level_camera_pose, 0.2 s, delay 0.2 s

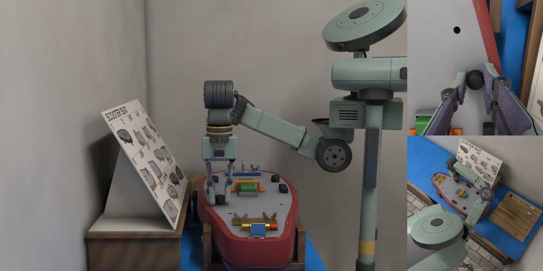R 35 304 1033, 0 100 0, -100 0 5, 22. Base. Camera 451, 0 15 99, 100 2 0
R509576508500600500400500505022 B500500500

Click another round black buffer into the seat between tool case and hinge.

R509578508500600500400500505010
